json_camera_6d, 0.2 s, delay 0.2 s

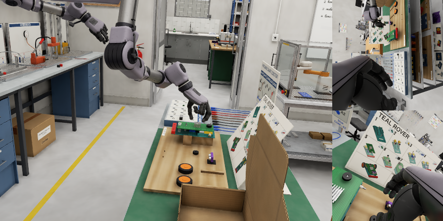R 139 32 1280, -4 95 31, 96 13 -25, 39, tips 15 20 124, 23 74 125, 5 74 125, -11 40 66, -27 38 59. L -366 -404 1684, 31 57 76, -74 -35 57, 24, tips 15 -27 124, 22 -66 125, 5 -67 125, -11 -40 66, -27 -38 59. Base. Camera 597, 6 -95 -31
{"right": {"position": [0.139, 0.032, 1.280], "rotation": [0.280, -0.288, 0.916, 0.959, 0.129, -0.253], "gripper": 0.039, "thumb": [0.015, 0.020, 0.124], "index": [0.023, 0.074, 0.125], "middle": [0.005, 0.074, 0.125], "ring": [-0.011, 0.040, 0.066], "little": [-0.027, 0.038, 0.059]}, "left": {"position": [-0.366, -0.404, 1.684], "rotation": [-0.595, 0.739, -0.317, -0.742, -0.353, 0.569], "gripper": 0.024, "thumb": [0.015, -0.027, 0.124], "index": [0.022, -0.066, 0.125], "middle": [0.005, -0.067, 0.125], "ring": [-0.011, -0.040, 0.066], "little": [-0.027, -0.038, 0.059]}, "base": [0.000, 0.000, 0.000]}

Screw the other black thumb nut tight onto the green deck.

{"right": {"position": [0.139, 0.032, 1.279], "rotation": [0.281, -0.287, 0.916, 0.959, 0.127, -0.254], "gripper": 0.039, "thumb": [0.015, 0.020, 0.124], "index": [0.023, 0.073, 0.125], "middle": [0.005, 0.073, 0.125], "ring": [-0.011, 0.040, 0.066], "little": [-0.027, 0.038, 0.059]}, "left": {"position": [-0.366, -0.404, 1.683], "rotation": [-0.594, 0.739, -0.317, -0.742, -0.352, 0.570], "gripper": 0.025, "thumb": [0.015, -0.027, 0.124], "index": [0.022, -0.067, 0.125], "middle": [0.005, -0.067, 0.125], "ring": [-0.011, -0.040, 0.066], "little": [-0.027, -0.037, 0.059]}, "base": [0.014, 0.017, -0.048]}
